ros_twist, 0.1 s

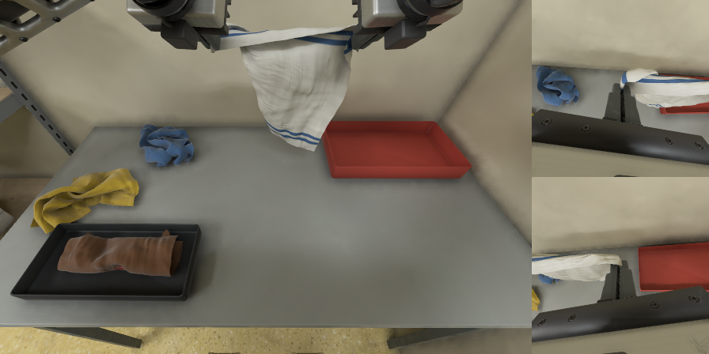R 532 -157 357, 75 13 -64, 16 -99 0, 2. L 533 90 357, 75 -14 -64, -18 -98 1, 3. Base. Head 0 49. Camera 118 0 488, 66 0 -75, 0 -100 0

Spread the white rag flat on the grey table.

right_twist: {linear: {x: 0.000, y: 0.000, z: 0.000}, angular: {x: 0.00, y: 0.00, z: 0.00}}
right_gripper: {position: 0.000}
left_twist: {linear: {x: 0.000, y: 0.000, z: 0.000}, angular: {x: 0.00, y: 0.00, z: 0.00}}
left_gripper: {position: 0.000}
cmd_vel: {linear: {x: 0.000, y: 0.000}, angular: {z: 0.00}}
head: {pan: 0.00, tilt: 0.00}
